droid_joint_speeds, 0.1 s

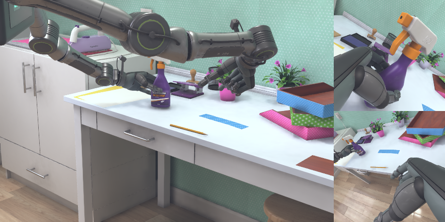R joints 64 -6 29 54 -88 -10, 664 131 266, -73 30 -61, 57 76 -31, 73, tips 18 -7 148, 18 117 149, 7 52 88, -12 47 78, -26 46 70. L joints -2 45 46 4 20 120, 522 789 79, 86 -30 -40, -33 -94 -1, 43, tips 21 -26 148, 25 -87 149, 5 -86 148, -14 -85 144, -33 -83 130. Torso joints 870. Camera 475 -1468 681, 3 95 -30, 100 -3 1

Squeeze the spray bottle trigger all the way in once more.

[-0.04, 0.00, 0.10, -0.01, -0.04, 0.04, 0.36, 0.000, 0.000, 0.000, 0.000, 0.000, 0.000, 0.000, 0.000, 0.000, 0.000, 0.000, 0.000, 0.000, 0.000, 0.000, -0.02, 0.01, 0.02, 0.03, 0.00, -0.02, 1.00, 0.000, 0.000, 0.000, 0.000, 0.000, 0.000, 0.000, 0.000, 0.000, 0.000, 0.000, 0.000, 0.000, 0.000, 0.000, 0.000]
